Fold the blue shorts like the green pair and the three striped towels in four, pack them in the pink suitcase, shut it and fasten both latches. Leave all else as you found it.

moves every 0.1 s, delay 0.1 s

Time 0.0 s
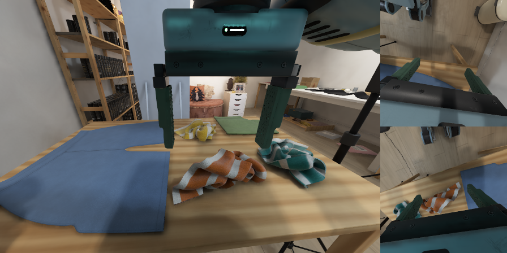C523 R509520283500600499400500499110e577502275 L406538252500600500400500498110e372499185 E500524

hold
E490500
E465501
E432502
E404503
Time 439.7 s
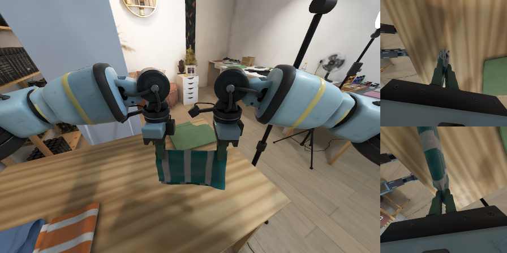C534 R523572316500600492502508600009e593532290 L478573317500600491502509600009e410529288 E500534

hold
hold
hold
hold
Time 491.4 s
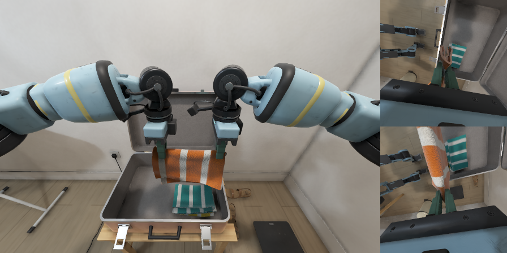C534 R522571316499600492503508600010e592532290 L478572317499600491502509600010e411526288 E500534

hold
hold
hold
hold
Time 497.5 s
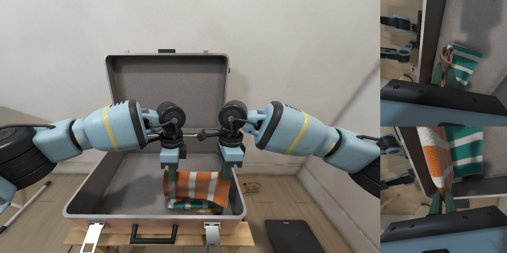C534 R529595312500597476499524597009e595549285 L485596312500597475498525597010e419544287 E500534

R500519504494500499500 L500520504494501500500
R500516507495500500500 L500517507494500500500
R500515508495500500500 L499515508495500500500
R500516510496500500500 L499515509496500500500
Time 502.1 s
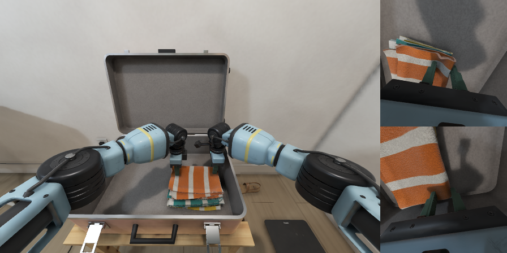C534 R528628347500600498500502600034e576560288 L484629346499600496498504600034e440558288 E500534

R500482504506500500500 L500483505507500500500
R500470495501500500500 L500471496
R500464491499500500500 L499464491499500500500
R500465490498500500500 L500464490497500500500
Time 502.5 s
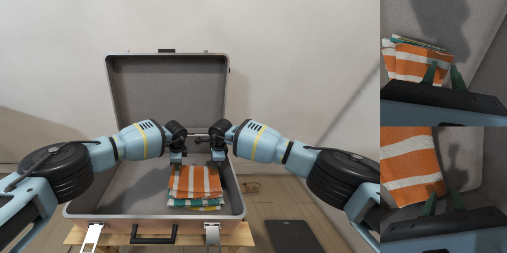C534 R528620349500600508499492600034e581556288 L484622348499600507498493600034e433553288 E500534

R500464490497500500500 L501464490497500500500
R500466491497500500500 L500467491497500500500
R500479494 L499479494
R500493498 L500492498
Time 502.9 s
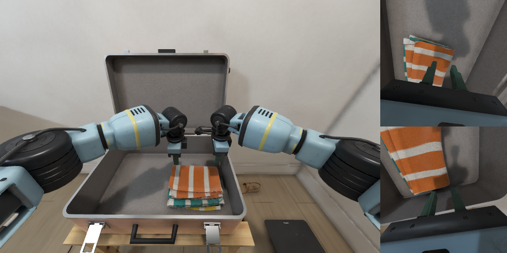C534 R528605345500600505499495600034e584549288 L484607344499600504498496600034e430545289 E500534

hold
hold
hold
hold
R500499500 L500499500
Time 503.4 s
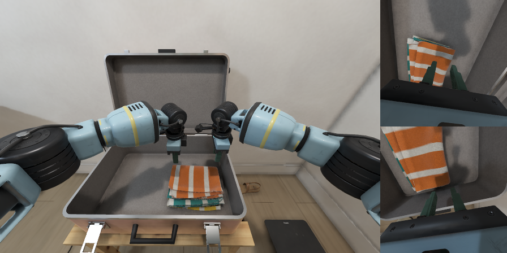C534 R528603344500600504499496600034e585548288 L484605343499600503498497600034e429544289 E500534

R500494500e500493499 L500494500e501494499
R500487500e498487497 L500487500e502488497
R500480500501500500500e497482496 L500481501501500500500e504484495
R500477500e496480495 L500478500e504481495
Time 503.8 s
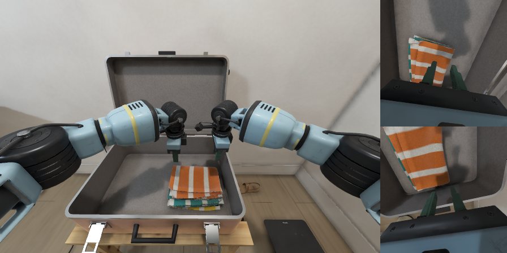C534 R528603346500600505499495600034e584548289 L484604345499600504498496600034e430544289 E500535

R500475500e496478496 L500475500e504479495
R500476500e496478496 L500474500e504480495
R500477500e496478496 L500477500e504480495
R500478501e496479496 L500479500e505480496
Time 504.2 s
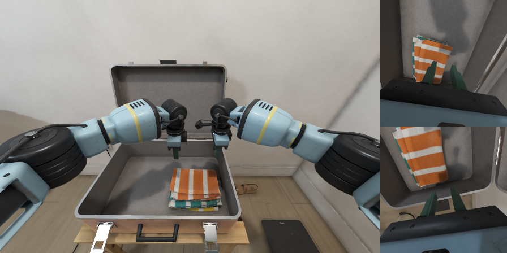C534 R528602349500600505499495600034e582548290 L484603348499600504498496600034e432545291 E500534

R500481500e496481497 L501480500e504481496
R500482500e496482497 L500482500e504483496
R500481500e496481497 L500481501e504482496
R500480501e497480497 L500481500e504481496
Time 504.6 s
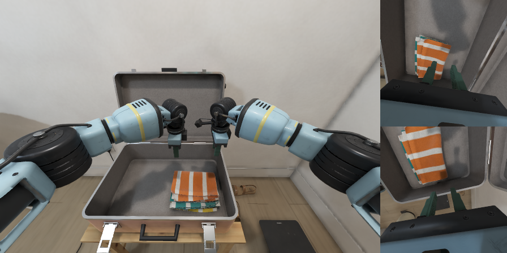C534 R528602352499600505499495600034e580549291 L484603351499600504498496600034e434546291 E500534

R500481500e497481497 L500480500e503481497
R500483500e497482497 L500483500e503483497
R500482500e497482497 L500482500e504483497
R500479500e497480497 L500479500e504481497
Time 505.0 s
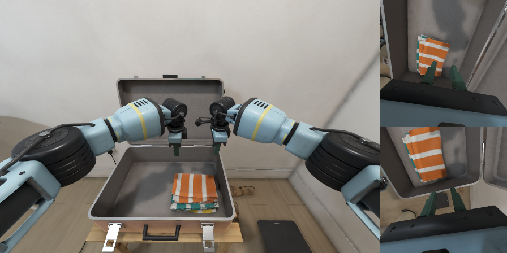C534 R528603354500600505499495600034e579550292 L484604353499600504498496600034e435548293 E500534

R500478500e497478497 L500478500e504479497
R500479500e497478497 L500479500e504479497
R500480500e496479498 L500480500e504480497
R500479500e496479497 L500479500e504480497
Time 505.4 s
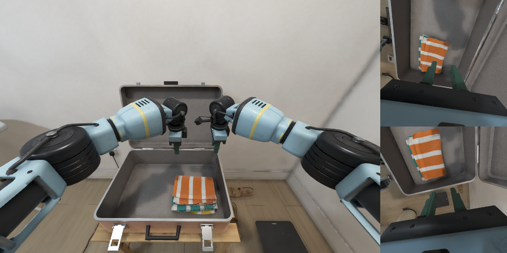C534 R528603356499600505499495600034e578549294 L484604355499600504498496600034e437547294 E500534

R500481500e496479497 L500481500e505480496
R500486500e495482497 L500486500e506483496
R500492500e496489498 L500492500e503489498
R500499500499500500500 L500499499499499500500
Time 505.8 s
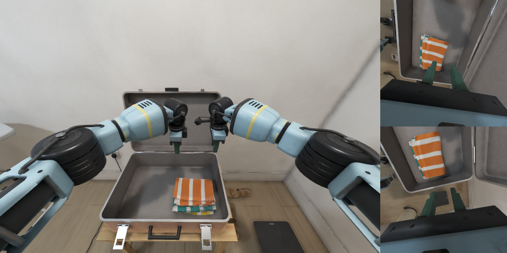C534 R528605359499600505499495600034e576552295 L484607358499600504498496600034e438550295 E500534

L500502499
L500498501500500500500
hold
hold
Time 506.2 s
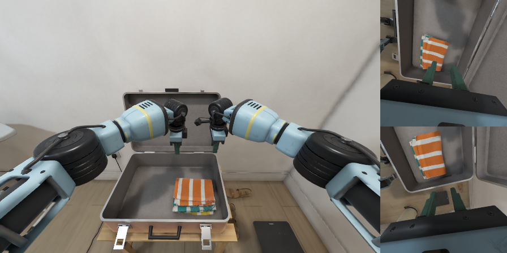C534 R528606359499600504499496600034e575551295 L484607358499600503498497600034e439550295 E500534

R498498497500501500540 L496498497500507500540
R496497495500502500540 L491496495500515500540
R495496493500503500540 L488495494500518500540
R495497493499503500500 L489495494499518500500
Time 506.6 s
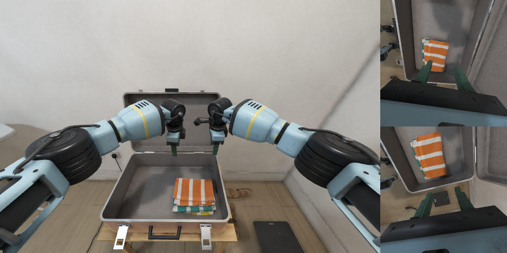C534 R527605357500600504501496600061e576551295 L482606357499600503512497599061e436549295 E500534

R495497493499502500500 L489495494499518500500
R495497493499502500500 L489495494499517500500
R495497493499502500500 L489495494500517500500
R495497494499502500500 L489495494500517500500
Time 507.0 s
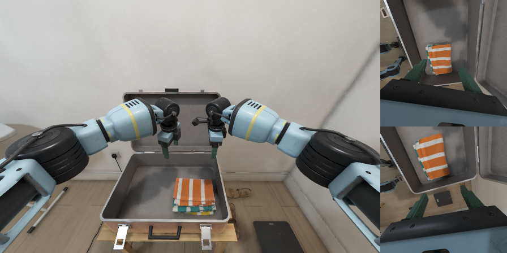C534 R525604354500600502505498600080e577551295 L477604354500600502537498593080e428548294 E500534

R495497494500502500500 L489495494499518501500
R495497493500502501500 L489495494499518501500
R495497493499503501500 L490496494499517500500
R495498493499503500500 L489496494499517500500
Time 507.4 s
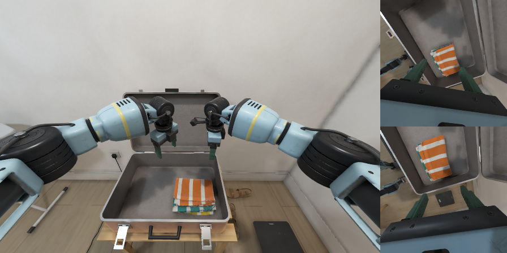C534 R523603351499600501509499600080e577550295 L472602351500600502563498578080e420547293 E500534

R494497494499502500500 L489496494500518500500
R495497494499502500500 L488495494500517500500
R495497493499502500500 L488495494499517500500
R495498493500502500500 L489496494499518501500
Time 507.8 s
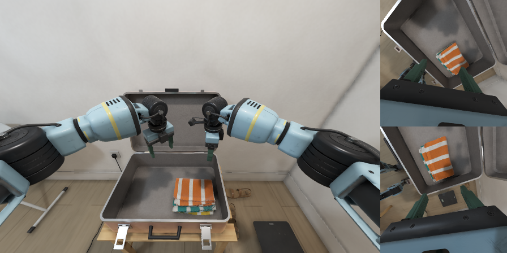C534 R520602348499600500512500599080e577550295 L467600348501600502581499559080e414546291 E500534

R495497494500503500500 L489496494499517501500
R495497493 L489496493500517500500
R495497493499502500500 L489495494500518500500
R495498493499502500500 L489495494499518500500
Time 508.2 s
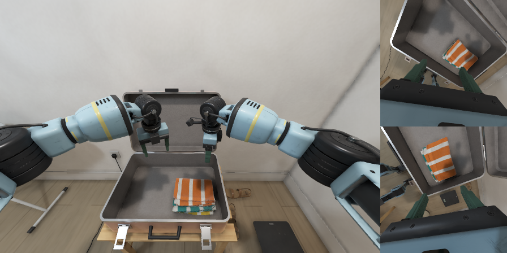C534 R518601345499600500515500599080e578550295 L462598345500600501593499536080e409546289 E500534

R495498493499503500500 L489495494499517500500
R495498493499503500500 L489496494499517500500
R495497493499502501500 L489496494499517500500
R495497494499502501500 L490496495500517500500
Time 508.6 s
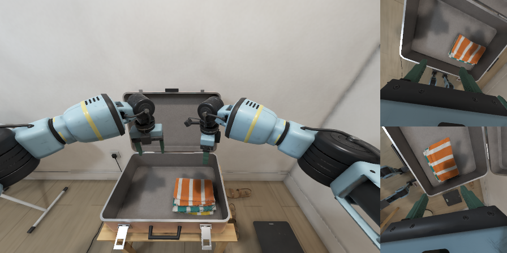C534 R516600343499600499519501598080e577550295 L458597343500600500599500513080e405545288 E500534

R496498495 L494497497500518500500
R496499496500501500500 L499499500499518500500
R497499496500501500500 L501500502499518500500
R498498496499502500500 L502500503499518500500
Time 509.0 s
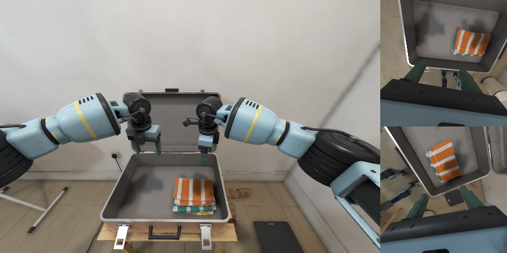C534 R515599340499600498521502598080e577550295 L456596342501600500599499484080e403545287 E500534

R498498496 L501499503499519500500
R497498497500501500500 L501499502499519500500
R497499496500501500500 L501500502500518500500
R497499496 L502500502500518499500
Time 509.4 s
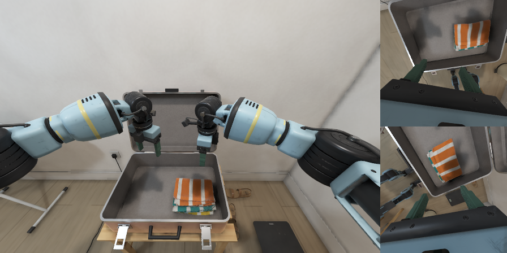C534 R513598339499600498523503597080e577549295 L457595343500600499590499457080e405545288 E500534

R497499496499502500500 L501500502499518499500
R497498496 L501500502499518500500
R497498496 L501500502499518500500
R497499496500501500500 L501500502499518500500
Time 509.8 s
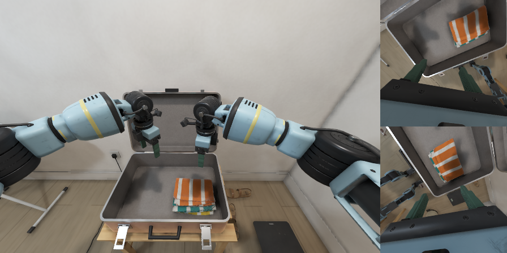C534 R512598337499600497525504597080e577549295 L457595344501600498578498437080e406545288 E500534

R497499496500502500500 L501500502499518500500
R497499496 L501500502499518500500
R497498497499501500500 L501500502499518499500
R497498497499501500500 L501499502500518499500
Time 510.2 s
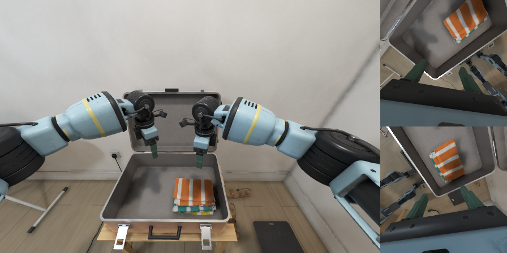C534 R511597335499600496527504596080e577549295 L457595345500600496555497416080e408545289 E500534

R497498496500502500500 L501500502500518500500
R497499496500502500500 L501500502499518500500
R498499497 L501500502499518500500
R497499496499501500500 L501499502499518499500
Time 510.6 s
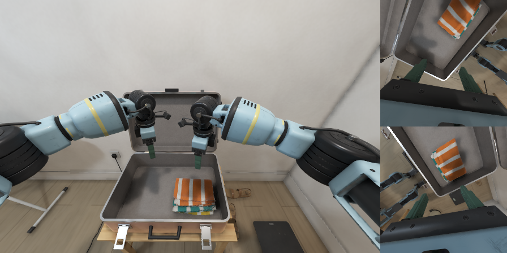C534 R510596334499600496529504596080e576549295 L458595346500600496534496406080e409545289 E500534

R497498496 L501499502499519499500
R497498496500501500500 L501500502499518500500
R498499496500502501500 L501500502500518500500
R498499497 L501500502500517500500
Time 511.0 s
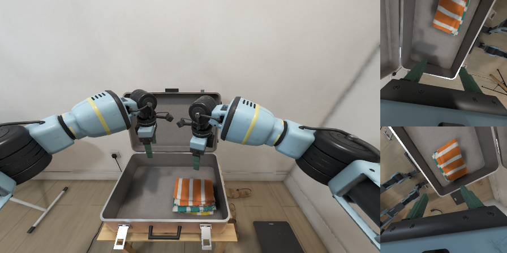C534 R509596332498600495531505595080e576549295 L458595347499600495503495400080e411545290 E500534

R498499498499501500500 L501499502500511500500
hold
R500500500 L500500500
hold
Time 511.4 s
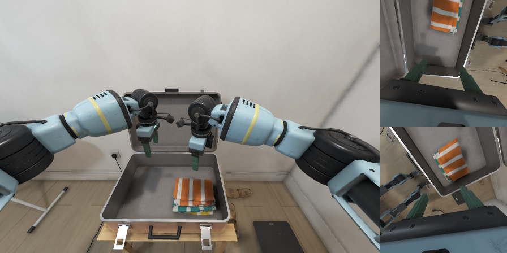C534 R508595332498600495532506595080e576549295 L459595347499600495493495400080e412544290 E500534

L500501500500501500500
R499500498 L500500501499507500500
R498499497500501500500 L501500502499514500500
R497499496 L501500502499518499500
R497498496500501500500 L501500502499518499500
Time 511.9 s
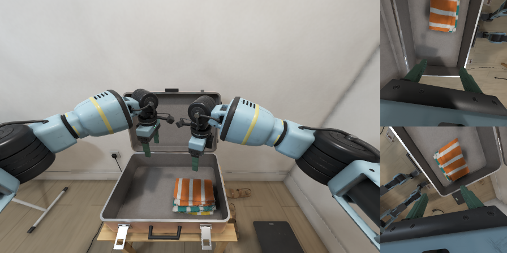C534 R508595331498600495532506594080e576549295 L459595348498600494480494402080e413545291 E500534

L500500501500511500500
hold
hold
hold
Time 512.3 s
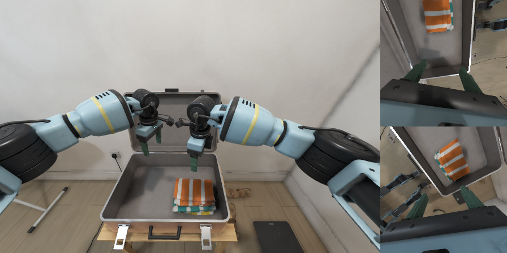C534 R507595330498600495533506594080e576549295 L459595348498600494467494406080e413544291 E500534

B500500501
B500501505
B499501510
B499502516
B499502521
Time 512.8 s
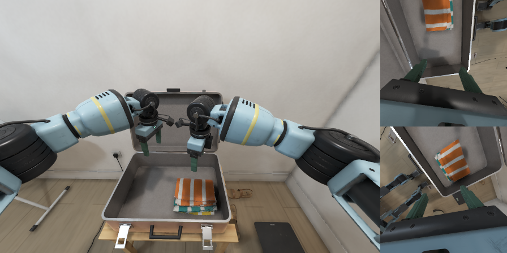C534 R507595330498600495533506594080e576549295 L459595348498600495467494406080e413544291 E500534

B499503526
B499503532
B498504537
B498505542
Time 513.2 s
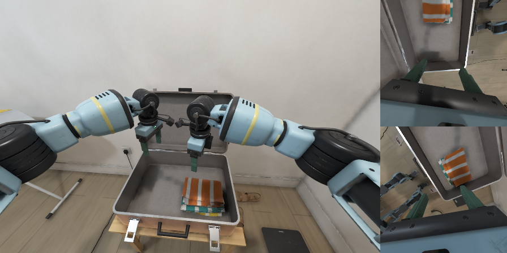C534 R507595330498600495533506594080e576549295 L459595348498600495467494406080e413544291 E500534

B498505546
B498505551
B497506556
B497507559
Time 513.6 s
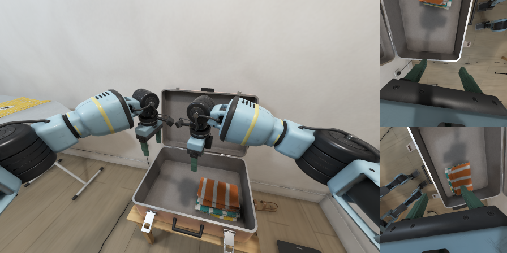C534 R507595330498600495533506594080e573549296 L459595348498600495467494406080e410544289 E500534

B497507563
B496507567
B496507570
B496508574
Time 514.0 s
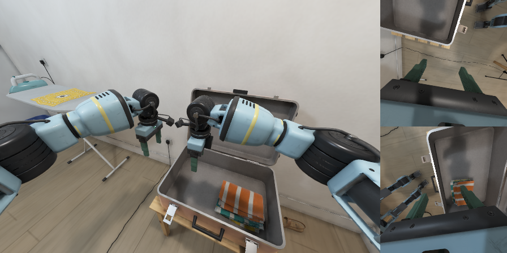C534 R507595330498600494533506594080e572549297 L459595348498600495467494406080e410544288 E500534

B496508577
B496508578
B496508581
B496509583
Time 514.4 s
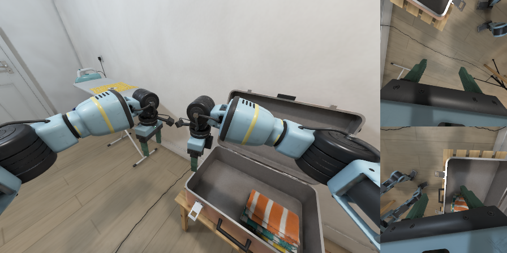C534 R507595330498600494533506594080e572549297 L459595348498600495467494406080e410544288 E500534

B496509585
B495509587
B495509587
B495509587
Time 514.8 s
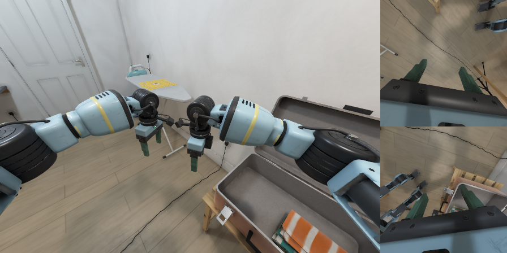C534 R507595330498600494533506594080e572549297 L459595348498600495467494406080e409544287 E500535

B496509587
B496509587
B496510587
B495510586
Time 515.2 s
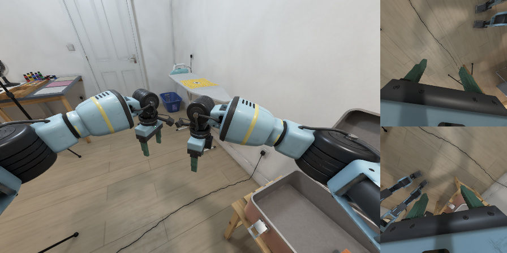C534 R507595330498600494533506594080e572549297 L459595348498600495467494406080e409544287 E500534

L500499500 B495509585
B496508584
B496508582
B496509580
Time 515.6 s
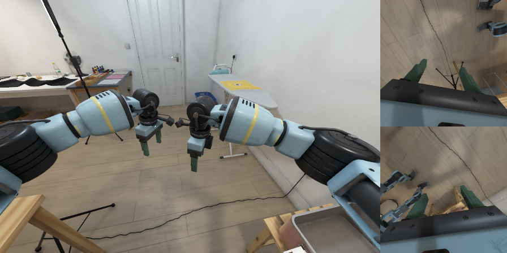C534 R507595330498600495533506594080e576549295 L459595348498600495467494406080e413544291 E500534

B496509577
B496508573
B496507571
B497507567
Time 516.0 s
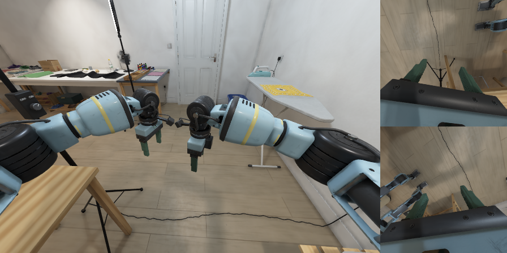C534 R507595330498600494533506594080e576549295 L459595348498600495467494406080e413544291 E500534

B497507564
B497506560
B497506556
B497506551
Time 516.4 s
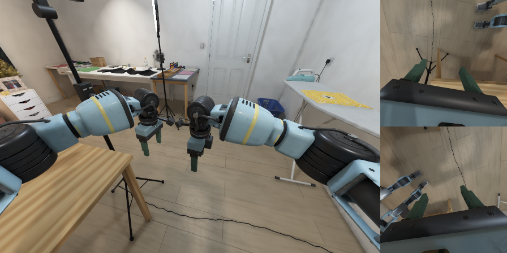C534 R507595330498600494533506594080e576549295 L459595348498600495467494406080e413544291 E500534

B498505547
B498504542
B498504537
B499504533
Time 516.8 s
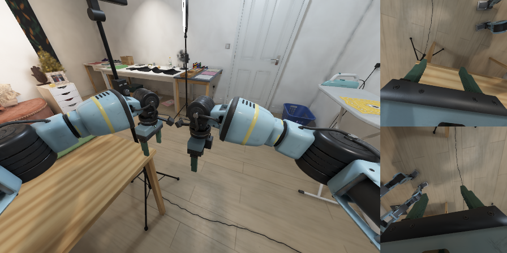C534 R507595330498600495533506594080e576549295 L459595348498600495467494406080e413544291 E500534

B499503527
B499502522
B499502516
B499501511
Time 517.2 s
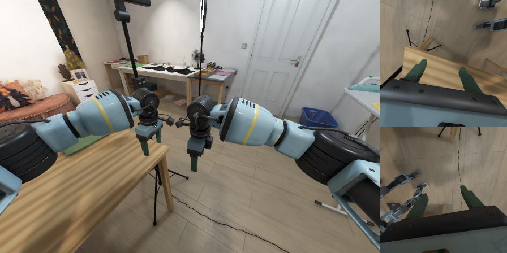C534 R507595330498600495533506594080e576549295 L459595348498600495467494406080e413544291 E500534

B500500506
B501500504
B502502507
B504503515
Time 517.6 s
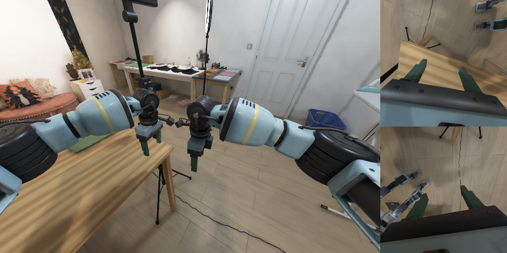C534 R507595330498600495533506594080e575549296 L459595348498600495467494406080e412544291 E500534

B507505524
B509506531
B511507538
B513508545
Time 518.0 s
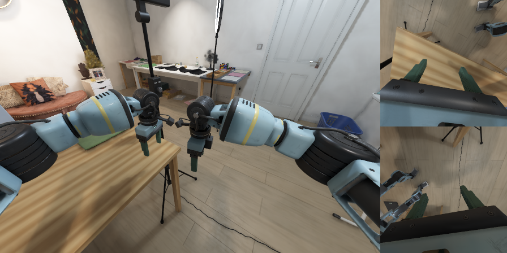C534 R507595330498600495533506594080e574549297 L459595348498600495467494406080e411544290 E500534

B515510551
B516512557
B518513563
B519513568
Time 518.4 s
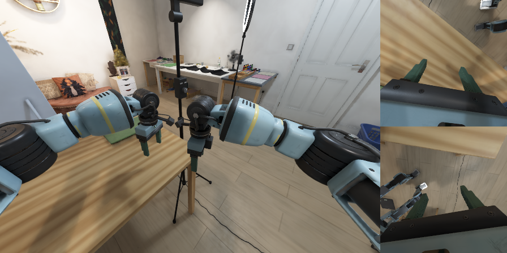C534 R507595330498600495533506594080e575549295 L459595348498600495467494406080e413544291 E500534

B520514573
B521515576
B522516579
B523517581
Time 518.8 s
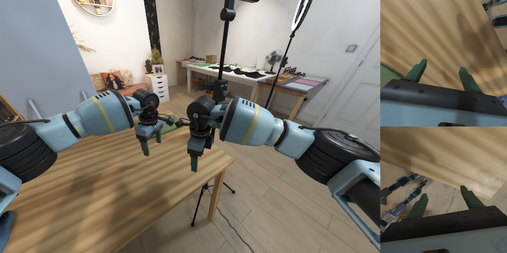C534 R507595330498600495533506594080e575549295 L459595348498600495467494406080e413544291 E500534

B523517583
B523517584
B523517586
B523517585
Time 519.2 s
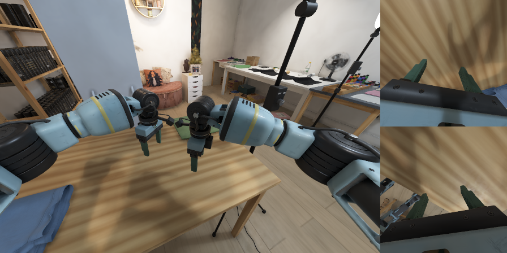C534 R507595330498600494533506594080e575549295 L459595348498600495467494406080e413544291 E500534

B523517582
B523516580
B522516578
B521515576
